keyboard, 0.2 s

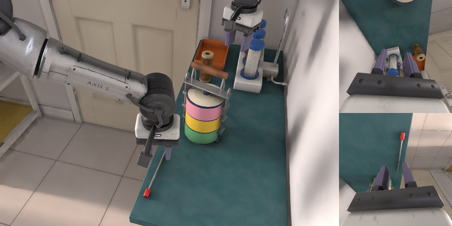R -22 541 459, 1 100 4, -100 1 5, 33. L 204 422 771, 1 100 0, -76 1 66, 40. Base. Camera 681, 0 67 74, 100 -1 0

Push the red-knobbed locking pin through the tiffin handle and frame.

R> a18 f26 s24 e8
